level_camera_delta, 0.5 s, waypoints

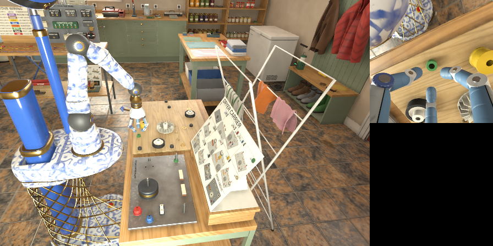R -240 769 1074, -1 100 0, 72 0 70, 34, tips 0 -25 146, 21 13 146, -21 12 146. Base. Camera 837, 2 56 83, 100 -4 0

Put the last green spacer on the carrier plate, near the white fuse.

R497541502500500500501t500501500i500500500m501499500 B500500500
